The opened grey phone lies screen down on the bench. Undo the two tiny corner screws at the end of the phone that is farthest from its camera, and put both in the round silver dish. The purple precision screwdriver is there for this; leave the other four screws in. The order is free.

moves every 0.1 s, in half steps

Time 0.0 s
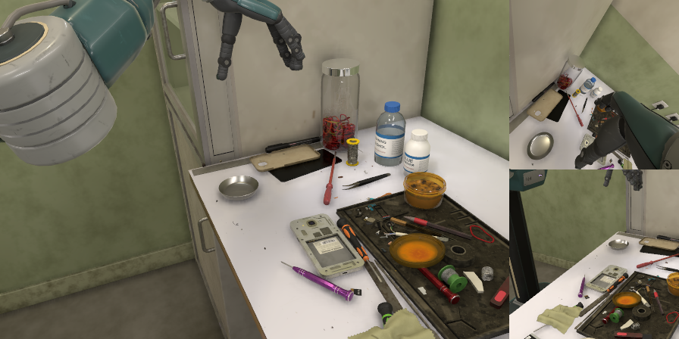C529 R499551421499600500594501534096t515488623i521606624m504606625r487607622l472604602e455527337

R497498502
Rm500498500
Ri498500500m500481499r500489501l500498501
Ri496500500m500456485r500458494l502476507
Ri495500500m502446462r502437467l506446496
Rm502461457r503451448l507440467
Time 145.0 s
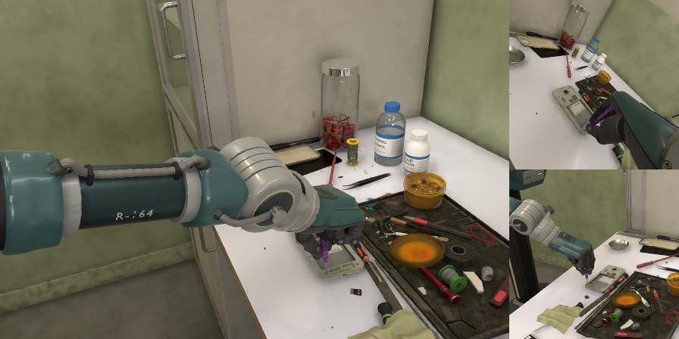C529 R517600366505599514572487569000t517542624i516559625m507545562r490543556l478541551e433530300

R495522496498478504500
hold
hold
hold
Rt500506498i501494498
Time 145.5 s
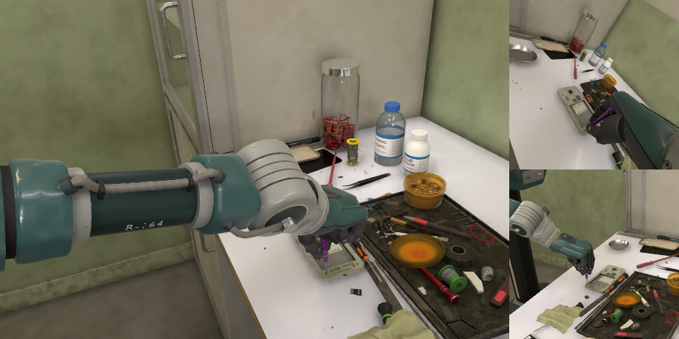C529 R517600366503599515565487575000t518542624i516559625m507545562r490543556l478541551e434532301

Rt500499500i500501500
hold
Rt500498500i500501500
Rt500498500i500502500
Rt500497500i500502500
Rt498490500i499507500m500499505r500499504l500500502
Rt498490500i499506500l500499503
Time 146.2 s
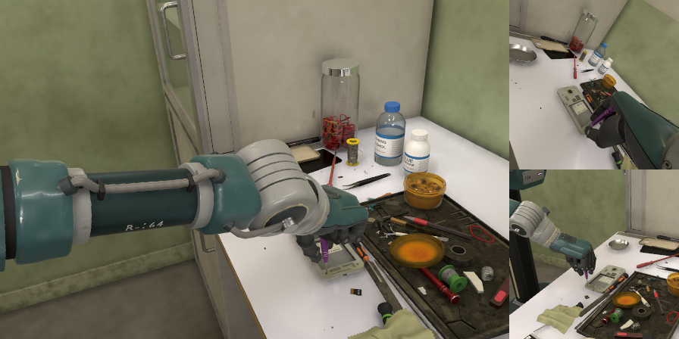C529 R517600366503599515565487575006t517534624i516566625m507544565r490542558l478541552e434532301

Rt498492500i499503500m499499510r500498507l501498506
Ri500499500
Rt499495500i500502500m500500507r500500503l500500503
R495520496m500501507r500500502l500500502
R497518495t500494500i500505500m500502506r500500502
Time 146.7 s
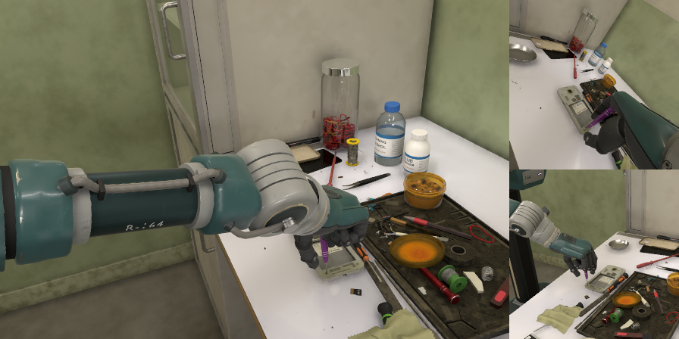C529 R517600365503599515565487575016t515525624i515570625m506543577r490541564l478540558e434532301

R499516494
R497514495m500501503r500499501l500500501
Rm500500499
hold
R494516499m500499498
Rm500499498
Rm500499498
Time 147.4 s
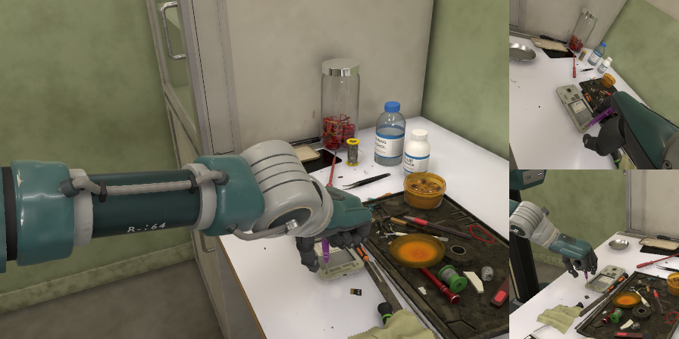C529 R518600365503599515565487575022t515522624i516573625m506544577r490540566l478539559e434532301

Rm500500498
Rt500496501i500505501m500500503
Rt499486502i501514502m499504520
Rt500477501i504525500m498527541
Rt500475499i506525498m500548541
Rt500480497i506515498m501555524
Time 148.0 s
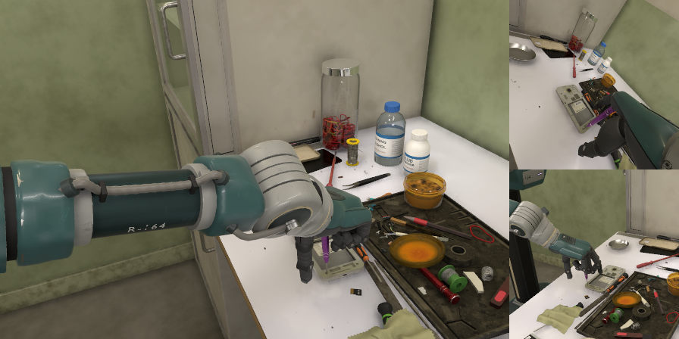C529 R518600365503599515565487575070t515499626i519598626m504569618r490540566l478539559e434532301

Ri504507499m502533507
Ri502504499m501517500
hold
hold
Rt500505501i500499500m500498500
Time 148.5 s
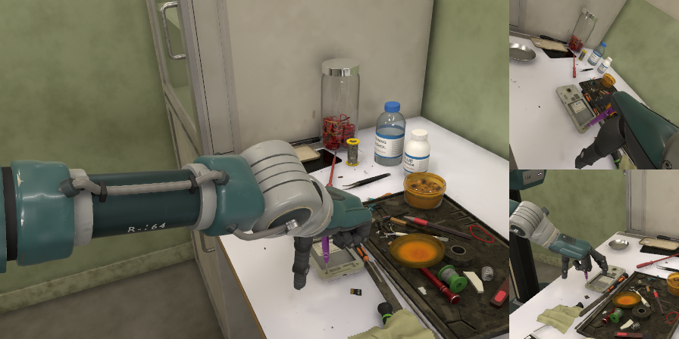C529 R518600365503599515565487575096t515488623i523606624m506606625r490540566l478539559e434532301

Rt500511501i500493501m500492500
Rt500515501i500489501m500487500
Rt500513500i501492499m500487500
Rt500512500i501494498m500487500
Rt500513500i500493499m500488500
